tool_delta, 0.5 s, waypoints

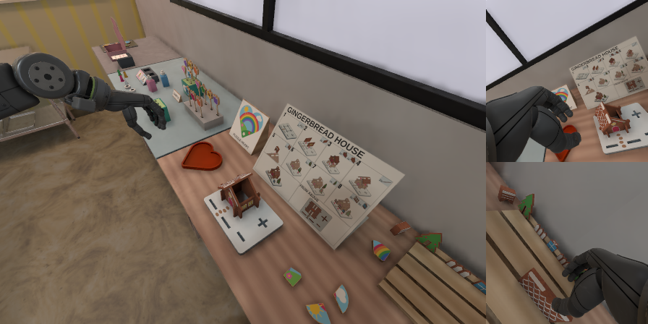R 615 577 9, 4 100 -4, 70 0 71, 35, tips 12 15 104, 18 63 105, 4 63 105, -11 64 102, -23 66 91. L -209 301 392, 25 97 -4, -61 13 -78, 26, tips 13 -20 104, 18 -58 105, 3 -58 105, -11 -59 102, -23 -60 92. Base. Camera 701, 0 72 69, 100 0 0

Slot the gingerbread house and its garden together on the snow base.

R494499513500499501501t500500500i500500500m500500500r500499500l500500500 L500500500500500501501t500500500i500500500m500500500l501500500 B500500500
